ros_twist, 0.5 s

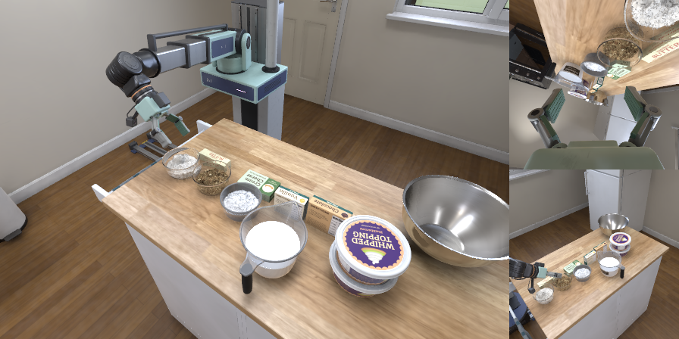R 715 355 190, -3 68 -73, -89 -35 -29, 96. Camera 1113 910 655, -60 -44 -67, -58 81 -1

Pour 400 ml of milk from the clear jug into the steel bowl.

twist: {linear: {x: 0.085, y: 0.085, z: 0.015}, angular: {x: 0.27, y: 1.18, z: -0.94}}
gripper: {position: 0.096}
